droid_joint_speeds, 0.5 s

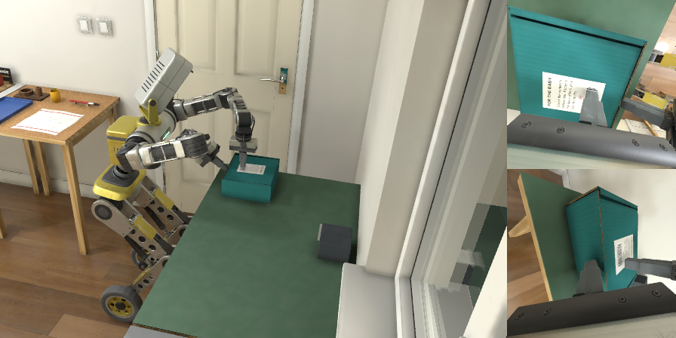R joints 114 11 -103 134 55 -90 29, 370 12 71, 76 12 -64, 63 10 77, 0. L joints 110 10 -94 79 108 -93 -22, 454 -5 108, 1 0 -100, -100 2 -1, 0. Torso joints 221. Base. Camera 793 -1731 1124, -14 85 -51, 98 19 5

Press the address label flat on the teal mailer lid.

[-0.02, -0.09, 0.03, -0.09, 0.00, 0.03, -0.04, 0.97, -0.05, 0.01, -0.01, -0.32, -0.07, -0.07, -0.32, 1.00, 0.000, 0.000, 0.000, 0.000]
